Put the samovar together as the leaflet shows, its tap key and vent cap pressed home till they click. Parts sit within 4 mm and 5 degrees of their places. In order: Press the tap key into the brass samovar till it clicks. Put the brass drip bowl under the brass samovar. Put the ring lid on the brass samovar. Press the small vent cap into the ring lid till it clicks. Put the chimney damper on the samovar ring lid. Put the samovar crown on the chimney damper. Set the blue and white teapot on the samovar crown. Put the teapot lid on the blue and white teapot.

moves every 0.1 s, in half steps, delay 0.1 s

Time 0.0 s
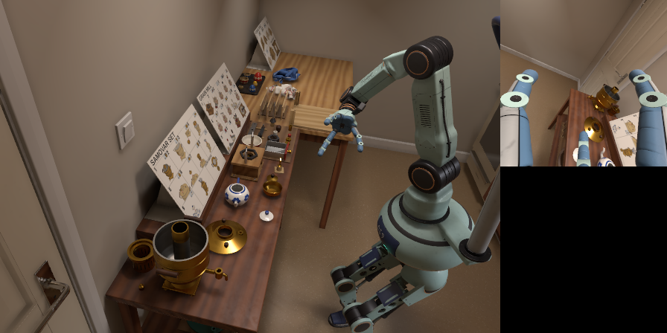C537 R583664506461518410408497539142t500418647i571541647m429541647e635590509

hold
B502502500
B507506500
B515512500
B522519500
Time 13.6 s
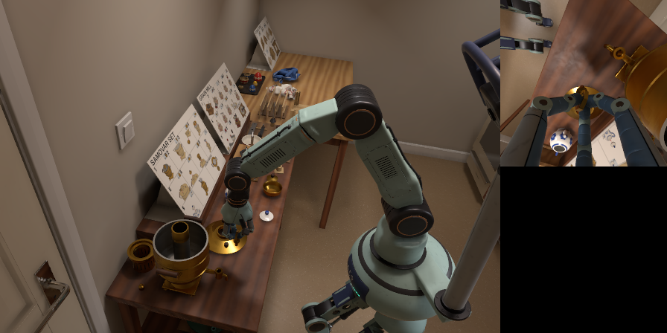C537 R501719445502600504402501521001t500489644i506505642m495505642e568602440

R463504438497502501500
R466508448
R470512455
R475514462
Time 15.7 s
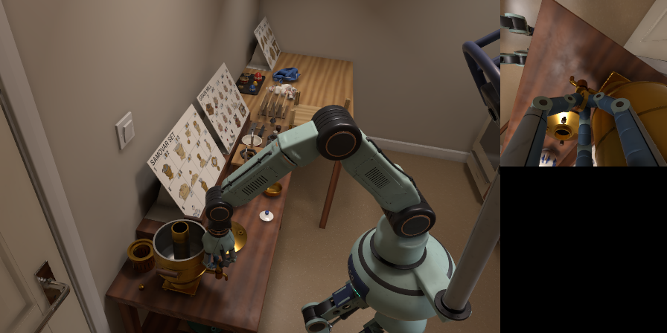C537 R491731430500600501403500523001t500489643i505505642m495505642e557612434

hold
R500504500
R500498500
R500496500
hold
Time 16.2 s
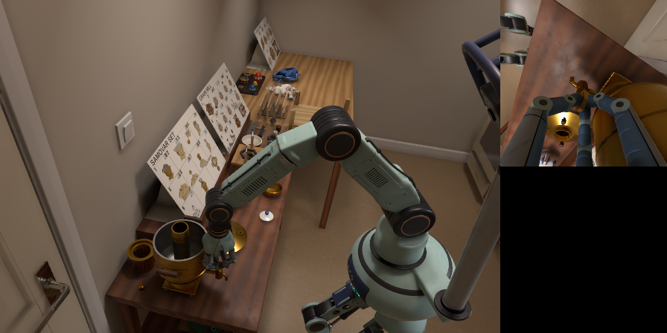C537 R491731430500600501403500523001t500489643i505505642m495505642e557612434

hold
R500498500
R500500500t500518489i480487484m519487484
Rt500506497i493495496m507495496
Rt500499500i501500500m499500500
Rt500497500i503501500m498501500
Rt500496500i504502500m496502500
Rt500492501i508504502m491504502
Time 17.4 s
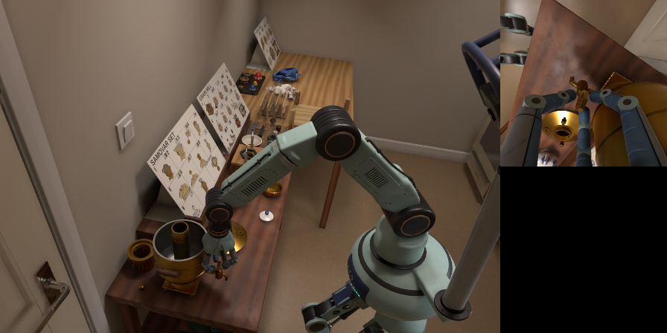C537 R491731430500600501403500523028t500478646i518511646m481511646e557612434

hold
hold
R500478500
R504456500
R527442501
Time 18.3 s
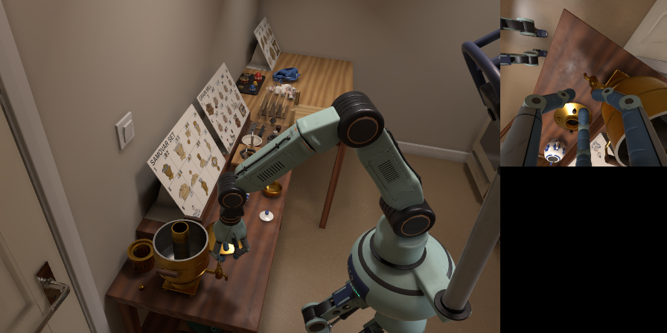C537 R505714431500600501403499522029t500477647i519512646m481511646e574599436

R545478505
R523488503
hold
hold
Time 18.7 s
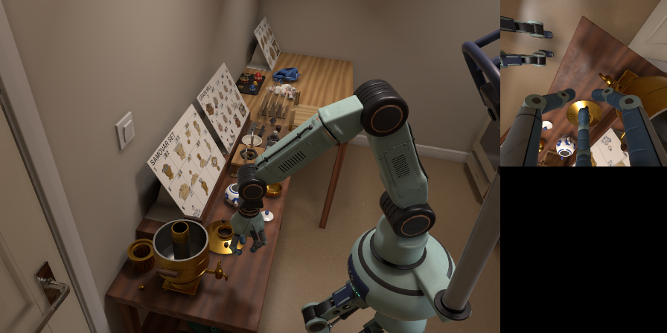C537 R512711432500600501403500523029t500477647i519512646m481511646e579595436

hold
R500504500
R500516500e500516500
R500532500e500534500
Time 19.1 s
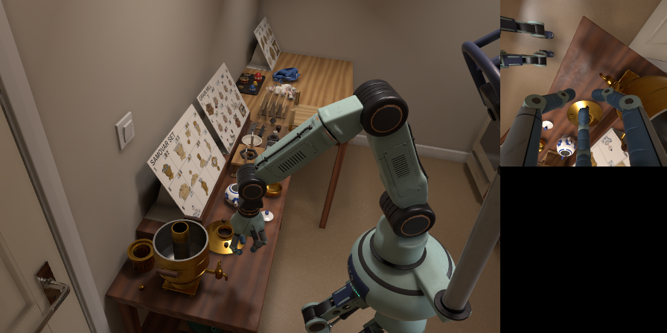C537 R511713432500600501403500523029t500477647i519512646m481511646e579596436

R503544499e500544500
R502550501500500500500e496546500
R500548500e496544500
R498542499e498540499
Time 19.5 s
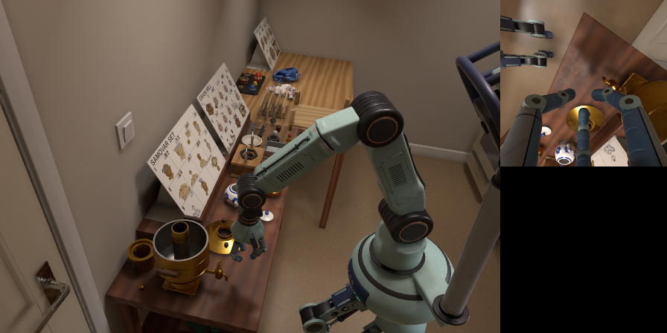C537 R512722432501600501403501523029t500477647i519512646m481511646e578606436

R498536499e500538500
R498538499e500540500
R500540500e500540500
R500538500e500538500
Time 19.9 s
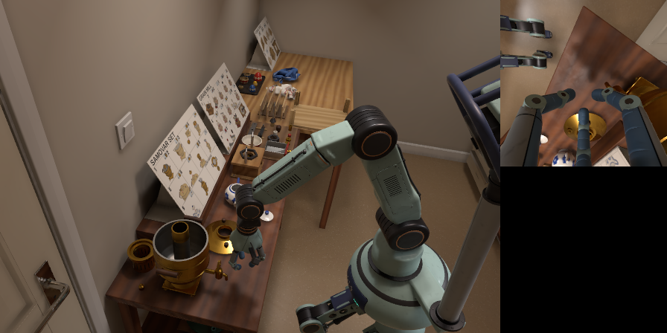C537 R511731431501600501403500523029t500477647i519512646m481511646e578615436

R500530500e504536500
Re506522501
hold
hold
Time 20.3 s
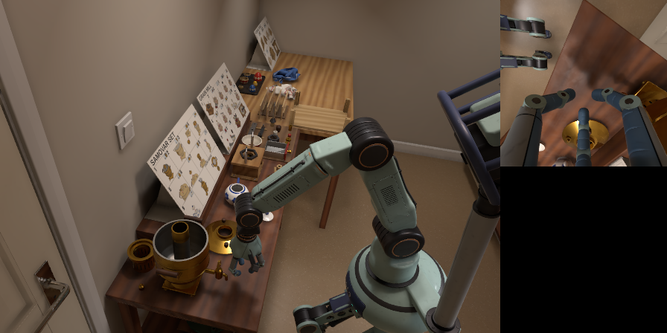C537 R512735431501600501403500523029t500477647i519512646m481511646e579620436

hold
hold
R507502522502504501500
R514502546501506503500
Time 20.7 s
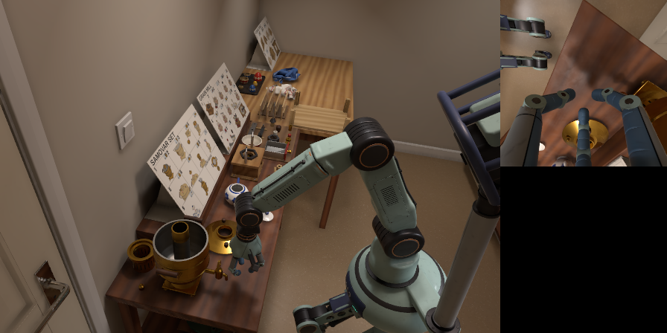C537 R512736432501600502403500523029t500477647i519512646m481511646e579619436

R522502570501510503500
R529502587503514504500
R534500599504518505500
R535500606504520505500
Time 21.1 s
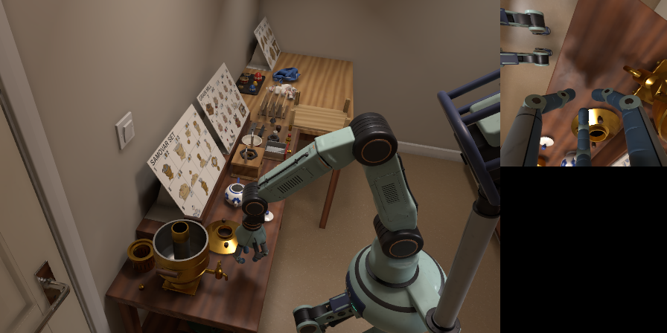C537 R518736451498600503406497533029t500477647i519512646m481511646e584617441

R535500606505522507500
R535502606505524507500t500499500i501500500m499500500
R536502607506526505500
R536502607506526505500
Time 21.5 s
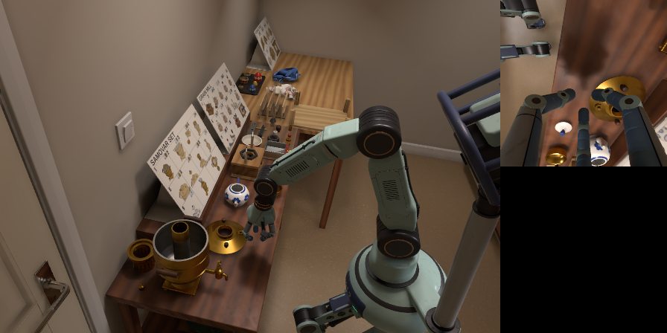C537 R525736474494600506413491549030t500476647i520512646m480511646e588615445

R534502608506526505500
R535504606506526505500
R535504606508526506500
R536504607508526506500
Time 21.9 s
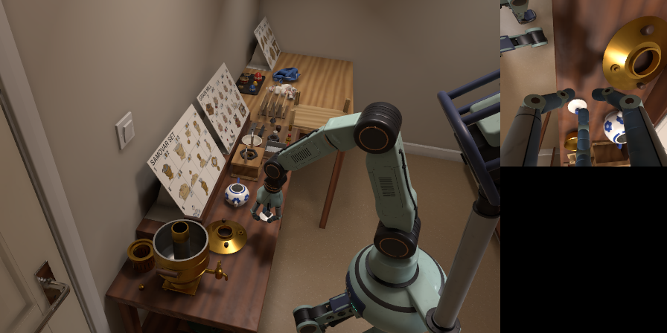C537 R531737494491599510423486563031t500476647i520512646m480511646e588615451

R536506607506524505500
R535510609505524507500
R535512606506522505500
R533514605504520505500
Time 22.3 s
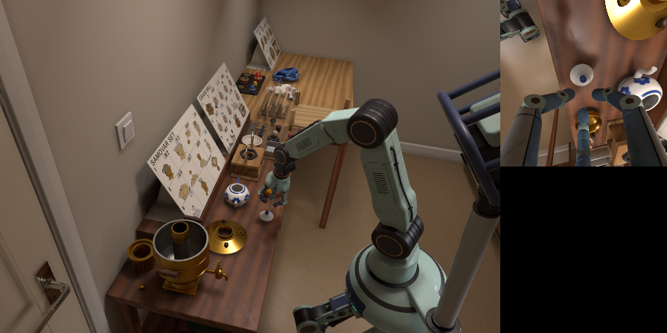C537 R540738520488598516438480576031t500476647i520512646m480511646e586618460

R529518599504518505500
R527522586505514503500
R520526565504510502500
R510524541
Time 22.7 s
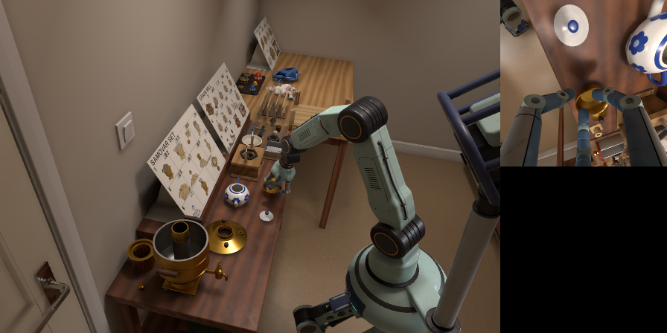C537 R545742538487597519446477581031t500476647i520512646m480511646e583623472

R503516520
R502506505
hold
hold
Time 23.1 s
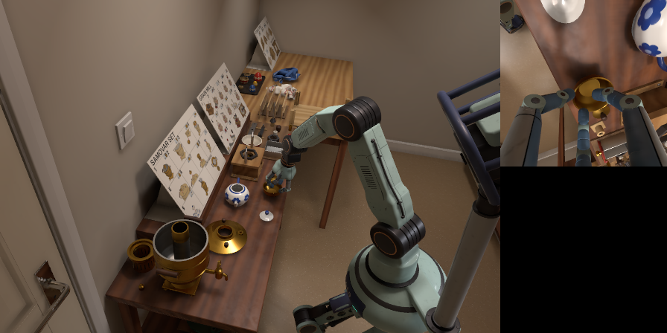C537 R546745541487597519448477582031t500476647i520512646m480511646e582624474

hold
R498520499
R497538501
R496542503
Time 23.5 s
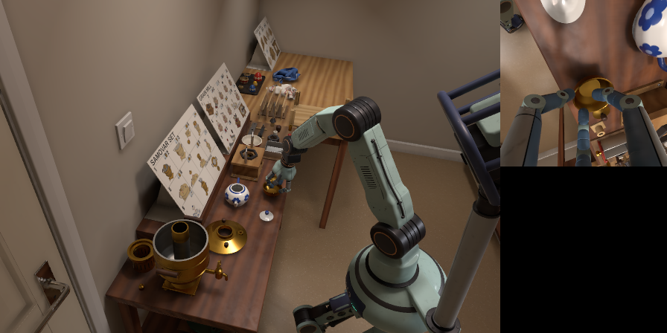C537 R545749541487597519448477582031t500476647i520512646m480511646e581626476

R499532502t500501500
R501518498t500506498i494496498m506497498
R502506496t500505500i497498500m503498500
R503502495i498498501m502498501
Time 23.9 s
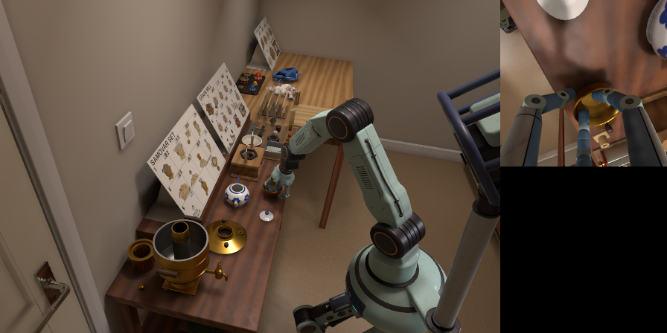C537 R545754541487597520448476582023t500481646i516510645m484510645e579628478

R503500495t500503501i499499501m501499501
R503500495t500504501i498498501m503498501
R503500495t500505498i495496498m505496498
Rt500516492i481488489m519488489
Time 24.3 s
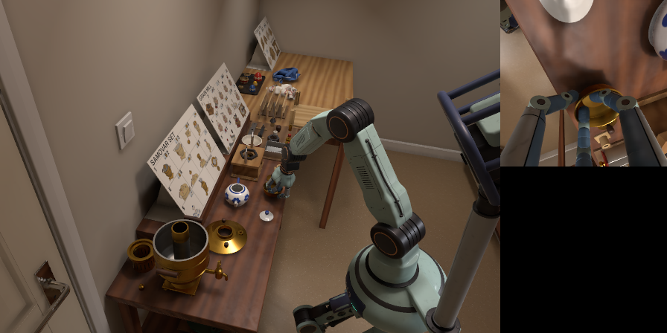C537 R546753540487597520447476582016t500485647i514509646m486509646e580627477

Rt500524486i472483479m528483479
Rt500518489i479487484m521487484
R500500500t500519488i480487483m520487484
Rt500520487i478487482m520487483
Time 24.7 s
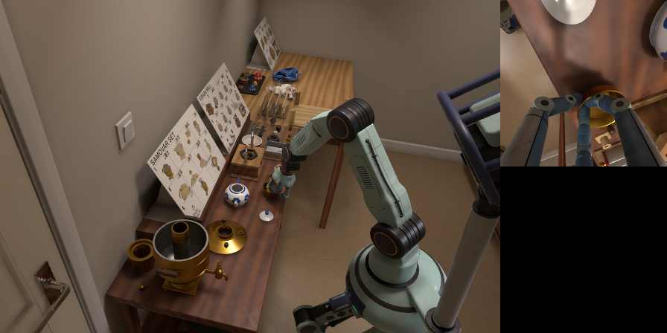C537 R546754540487597519447477582000t500490644i506504642m495504642e579627477

Rt500521487i477486481m521486482
Rt500522486i477486480m522486481
Ri476485479m523486480
Rt500522485
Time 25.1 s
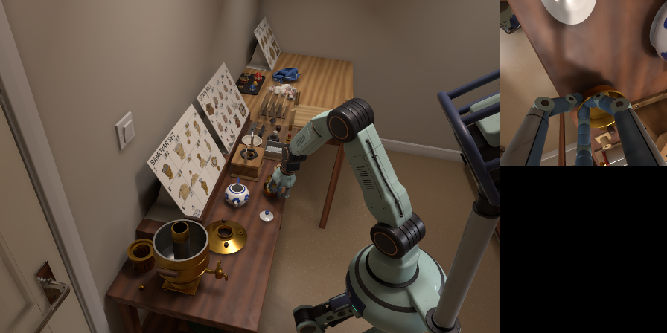C537 R546754540487597519447477582000t500491644i505504642m496504641e579627477

Rt500523485i475485478m523485479
Rm524485479
R501496498
R500482491500498500500m523485479
R497464480501496498500t500522485
R493450458501494498500i476485479m522486480
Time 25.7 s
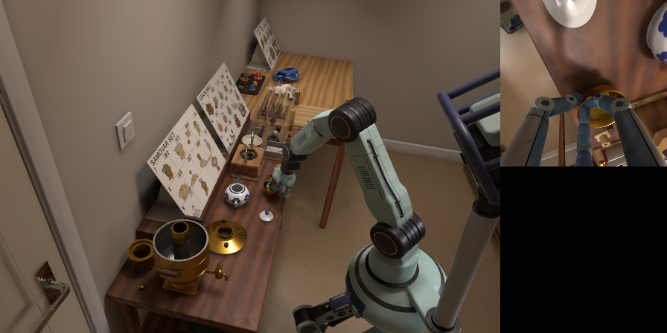C537 R546748537487597520446477581000t500491644i506504642m496504642e581625474

R490444438500492500500t500521486i476485480
R487452421500490500500m522486481
R483462408500490500500i477485480
R480474399498488499500i477486480
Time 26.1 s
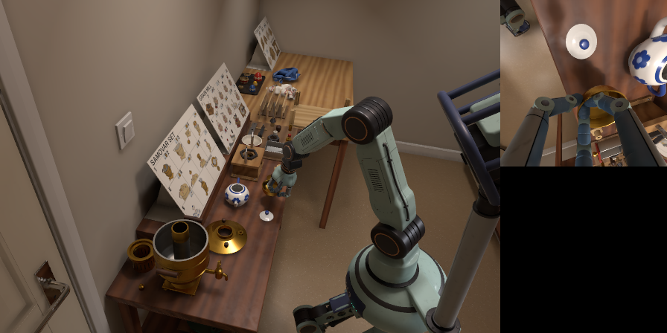C537 R543739522486597519441476577000t500490644i506504642m496504642e587617460

R480482397498488499500m521487481
R481488395498486499500i477486481
R481492395498486499500t500520487i478486481m521487482
R480496397498486499500
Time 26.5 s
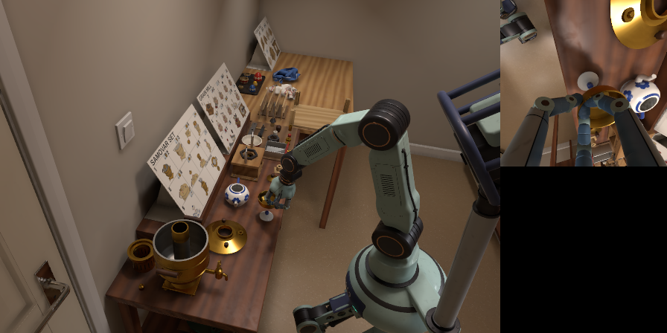C537 R539736496485597518432477570000t500490644i506504642m496504642e593613448

R479498394498484499500
R478502396500484500500
R477504393499486502500
R477506393497486501500
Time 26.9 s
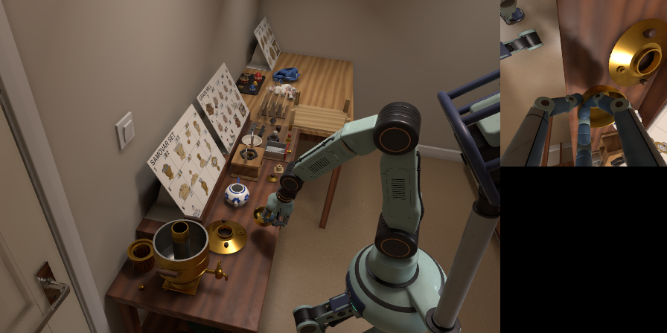C537 R534737474483597517425476562000t500490644i506504642m496504642e598611442

R476508395496486498500
R478512396496486498500
R479514394498486499500
R479516394498486499500
